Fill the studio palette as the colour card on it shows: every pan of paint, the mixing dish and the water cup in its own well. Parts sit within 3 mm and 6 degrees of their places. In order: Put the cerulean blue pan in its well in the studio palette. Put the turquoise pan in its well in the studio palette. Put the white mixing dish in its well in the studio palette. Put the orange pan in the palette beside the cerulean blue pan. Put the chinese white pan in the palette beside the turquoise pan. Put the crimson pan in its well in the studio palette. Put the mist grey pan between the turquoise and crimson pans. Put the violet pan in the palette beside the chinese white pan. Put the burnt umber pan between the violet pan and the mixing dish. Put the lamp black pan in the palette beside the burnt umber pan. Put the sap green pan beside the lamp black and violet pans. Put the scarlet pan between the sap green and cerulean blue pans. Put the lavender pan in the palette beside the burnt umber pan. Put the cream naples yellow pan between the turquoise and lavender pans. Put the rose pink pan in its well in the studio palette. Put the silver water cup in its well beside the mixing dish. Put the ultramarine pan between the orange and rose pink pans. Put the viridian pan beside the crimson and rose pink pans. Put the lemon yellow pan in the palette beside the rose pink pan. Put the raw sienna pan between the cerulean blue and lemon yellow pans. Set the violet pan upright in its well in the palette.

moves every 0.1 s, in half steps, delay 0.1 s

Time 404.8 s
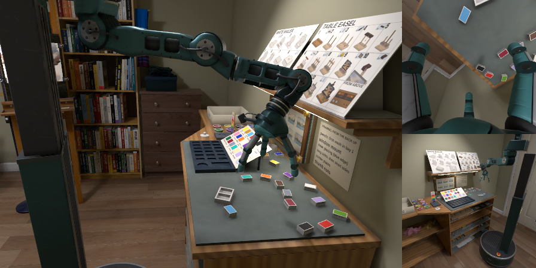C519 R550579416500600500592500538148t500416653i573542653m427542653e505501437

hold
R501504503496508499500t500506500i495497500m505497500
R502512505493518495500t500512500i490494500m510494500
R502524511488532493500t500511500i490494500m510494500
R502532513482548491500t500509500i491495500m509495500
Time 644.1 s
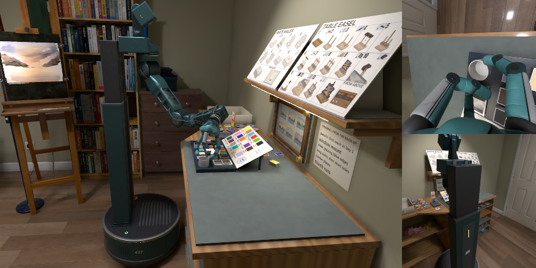C519 R505612511474581447531559574055t500530607i533519653m466520653e474595590

R471442516482500477500
R456436525484500475500
R443434532488500475500
R433436539492502475500
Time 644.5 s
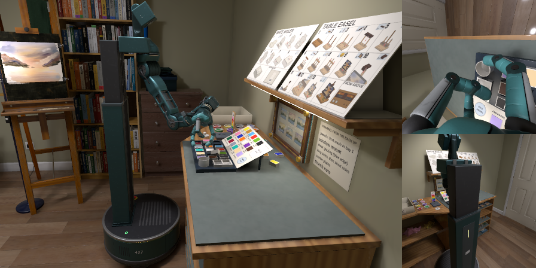C519 R498599515489577438542561568055t500530607i533519653m466520653e468601594

R426438545496504478500
R420438546497504480500
R423442544499504482500
R437456537501504486500
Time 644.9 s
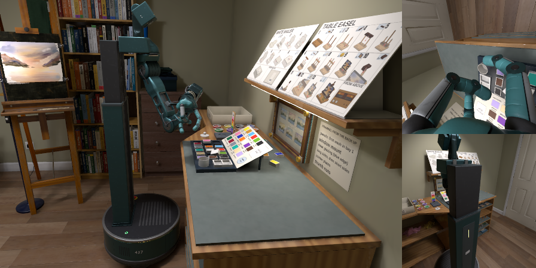C519 R483586524501576435553555565055t500530607i533519653m466520653e461606596

R456470525501502490500
R477484512
hold
hold
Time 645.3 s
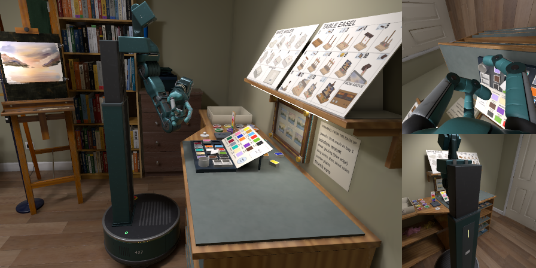C519 R474580529506576435557551565055t500530607i533519653m466520653e460606595

hold
B500500498
B500500494
B499500487
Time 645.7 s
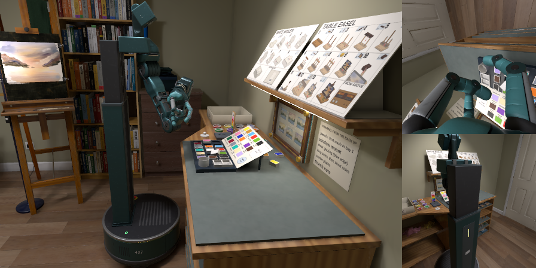C519 R474580529505576435557551564055t500530607i533519653m466520653e460606595

B499500479
B498500472
B498500466
B497500460
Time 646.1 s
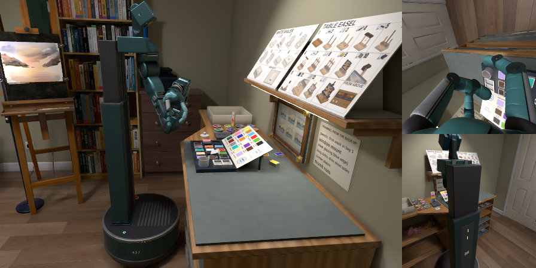C519 R467580524501576435561551560055t500530607i533519653m466520653e458606592

R498500500 B497500454
B497500449
B497500443
B496500438
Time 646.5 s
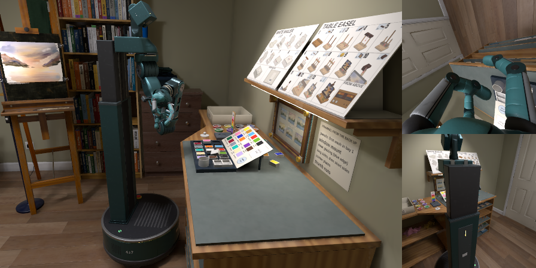C519 R451580516491576435569551551055t500530607i533519653m466520653e453606585

B496500434
B496500430
B495500426
R499500498500502500500 B495500422
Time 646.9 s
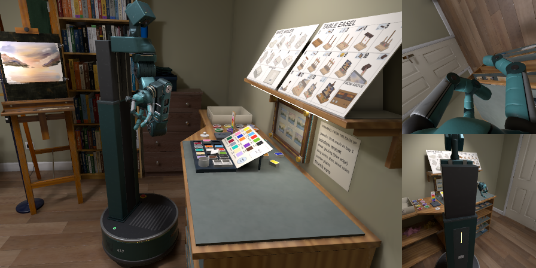C519 R427580509478576438578551536055t500530607i533519653m466520653e443606576

R497498499 B495500420
B495500418
B495500416
B495501415
